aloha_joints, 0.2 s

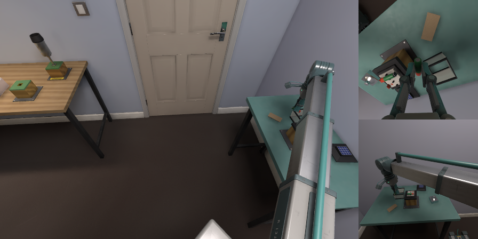R joints -16 92 232 210 -4 -97 84, 904 232 151, -5 -9 -99, 93 37 -8, 12. Torso joints 650. Base. Camera 8 225 834, 43 45 -78, 72 -69 0
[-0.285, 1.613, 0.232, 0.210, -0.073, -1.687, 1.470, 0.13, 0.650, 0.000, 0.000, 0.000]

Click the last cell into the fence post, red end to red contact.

[-0.270, 1.616, 0.230, 0.208, -0.099, -1.733, 1.674, 0.00, 0.650, 0.000, 0.000, 0.000]
